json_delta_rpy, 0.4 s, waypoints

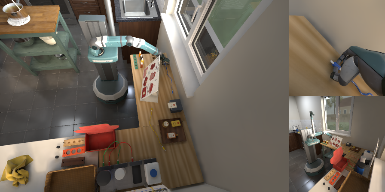R 73 772 756, 8 1 -100, -8 100 0, 2, tips 18 34 106, 19 57 107, 6 43 72. Base. Camera 1126 353 2037, -44 9 -89, 7 100 6

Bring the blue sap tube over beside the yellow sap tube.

{"arm": {"position": {"x": -1.3, "y": -3.7, "z": 14.7}, "rotation": {"roll": -0.1, "pitch": 0.0, "yaw": 0.0}, "grip": 0.00, "thumb": {"thumb_x": 1.0, "thumb_y": 10.0, "thumb_z": -4.0}, "index": {"index_x": 2.0, "index_y": -10.0, "index_z": -5.1}, "middle": {"middle_x": 0.0, "middle_y": 0.0, "middle_z": -4.7}}}
